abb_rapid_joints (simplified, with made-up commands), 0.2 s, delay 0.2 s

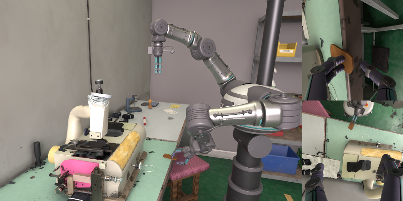R joints 145 -2 24 42 -12 -104 -72, 376 -106 393, 0 0 -100, 0 100 0, 83, tips 0 -50 96, 8 49 97, -8 49 97. L joints 83 -11 46 105 17 69 -56, 282 -90 -2, 65 -36 -67, -59 32 -74, 23, tips 0 17 96, 8 -17 96, -8 -17 96. Torso joints 283. Camera 425 767 466, -3 -97 -22, -100 2 2
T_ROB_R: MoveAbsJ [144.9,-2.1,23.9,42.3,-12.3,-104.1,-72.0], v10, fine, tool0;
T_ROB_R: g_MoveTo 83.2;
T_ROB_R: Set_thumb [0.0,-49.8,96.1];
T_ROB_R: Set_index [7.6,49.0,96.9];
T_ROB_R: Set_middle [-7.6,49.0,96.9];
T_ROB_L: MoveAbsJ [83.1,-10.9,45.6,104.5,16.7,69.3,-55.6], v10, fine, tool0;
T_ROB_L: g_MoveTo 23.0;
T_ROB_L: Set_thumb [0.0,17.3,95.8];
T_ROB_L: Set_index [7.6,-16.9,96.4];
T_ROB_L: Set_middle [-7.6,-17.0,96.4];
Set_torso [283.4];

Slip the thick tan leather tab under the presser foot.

T_ROB_R: MoveAbsJ [144.8,-2.1,23.9,42.1,-12.3,-104.2,-72.0], v10, fine, tool0;
T_ROB_L: MoveAbsJ [78.9,-11.5,40.3,103.6,2.6,76.0,-50.1], v150, fine, tool0;
T_ROB_L: g_MoveTo 8.0;
T_ROB_L: Set_thumb [0.0,17.4,95.7];
T_ROB_L: Set_index [7.6,-10.8,95.1];
T_ROB_L: Set_middle [-7.6,-14.5,96.2];
